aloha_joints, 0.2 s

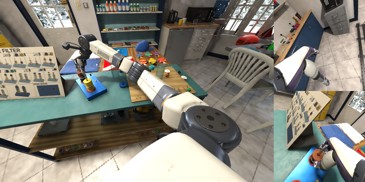R joints 80 21 -51 53 66 -73 19, 759 -142 109, -8 28 -96, 98 18 -3, 26, tips 15 18 124, 15 73 125, 6 45 62, -10 43 56, -22 42 51. L joints 83 134 -59 104 67 -98 61, 100 731 205, 0 0 -100, 12 -99 0, 96, tips 15 12 123, 21 -106 124, 4 -106 125, -13 -107 122, -28 -104 102. Torso joints 529. Base. Head -43 44. Camera 110 -56 444, 53 -49 -69, -68 -73 0
[1.452, 2.346, -1.028, 1.822, 1.166, -1.719, 1.058, 1.00, 0.015, 0.012, 0.123, 0.021, -0.106, 0.124, 0.004, -0.106, 0.125, -0.013, -0.107, 0.122, -0.028, -0.104, 0.102, 1.405, 0.366, -0.897, 0.925, 1.151, -1.278, 0.332, 0.27, 0.015, 0.018, 0.124, 0.015, 0.073, 0.125, 0.006, 0.045, 0.062, -0.010, 0.043, 0.056, -0.022, 0.042, 0.051, 0.529, 0.000, 0.000, 0.000, -0.750, 0.768]

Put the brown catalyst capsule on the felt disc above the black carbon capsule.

[1.453, 2.347, -1.029, 1.821, 1.166, -1.718, 1.057, 1.00, 0.015, 0.012, 0.123, 0.021, -0.106, 0.124, 0.004, -0.106, 0.125, -0.013, -0.107, 0.122, -0.028, -0.104, 0.102, 1.391, 0.369, -0.897, 0.931, 1.146, -1.269, 0.333, 0.11, 0.016, 0.034, 0.121, 0.016, 0.059, 0.122, 0.006, 0.045, 0.063, -0.011, 0.042, 0.056, -0.022, 0.042, 0.051, 0.529, 0.000, 0.000, 0.000, -0.749, 0.768]
